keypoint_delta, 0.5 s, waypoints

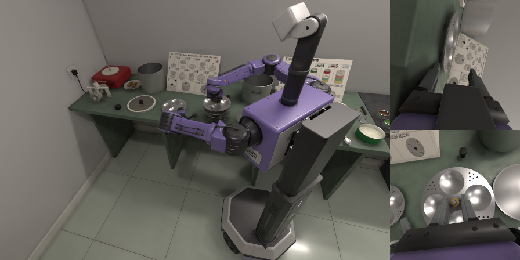R 93 737 1041, 13 85 51, 97 0 -26, 30. L -154 824 1070, -17 15 97, -2 -99 15, 70. Base. Camera 871, -4 69 72, 100 6 0

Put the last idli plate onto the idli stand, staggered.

R495475485483501503518501494 L497500522500496501500505499 B500500500
